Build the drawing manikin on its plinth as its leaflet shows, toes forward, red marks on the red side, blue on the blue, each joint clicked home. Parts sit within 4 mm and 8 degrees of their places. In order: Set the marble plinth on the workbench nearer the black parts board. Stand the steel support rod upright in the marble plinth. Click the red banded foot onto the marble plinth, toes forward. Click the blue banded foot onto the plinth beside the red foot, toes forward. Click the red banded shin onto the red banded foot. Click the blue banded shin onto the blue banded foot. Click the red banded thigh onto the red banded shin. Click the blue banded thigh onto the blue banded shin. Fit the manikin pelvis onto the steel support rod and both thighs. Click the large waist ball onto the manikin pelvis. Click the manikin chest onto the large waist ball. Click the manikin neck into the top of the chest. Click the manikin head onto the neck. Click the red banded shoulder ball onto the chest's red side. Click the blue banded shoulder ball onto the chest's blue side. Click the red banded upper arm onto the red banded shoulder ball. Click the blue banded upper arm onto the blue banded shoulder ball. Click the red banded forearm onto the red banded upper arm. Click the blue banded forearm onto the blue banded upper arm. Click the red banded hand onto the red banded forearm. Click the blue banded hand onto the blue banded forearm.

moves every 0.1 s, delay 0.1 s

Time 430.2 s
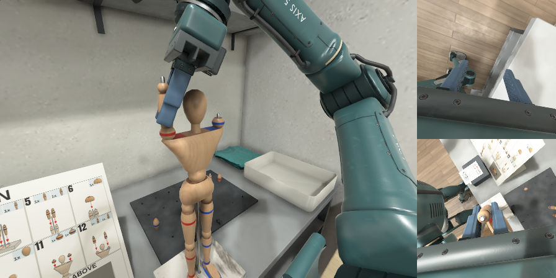C520 R486511311461591486468501595018e568505330 L380590176500600500429500570065e406501237 E460520

hold
hold
R500498500500500500511
hold
hold
hold
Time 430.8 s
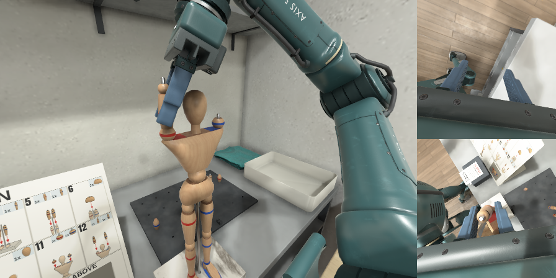C520 R487511311461591486468500595029e568505330 L380590176500600500429500570065e406501237 E460520

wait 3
R504491502
R509480504
R515470509500502500500
R520465516500505500500
R523469524500509500500
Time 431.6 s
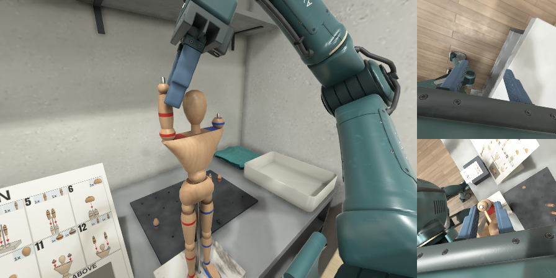C520 R490503313461591487469501595029e568503329 L380590176500600500429500570065e406501237 E460520

R523478531501513500500e508495493
R521489535501516500500e511499495
R519496535500516500500e510503498
R514500528500513499500
R509500520501509500500
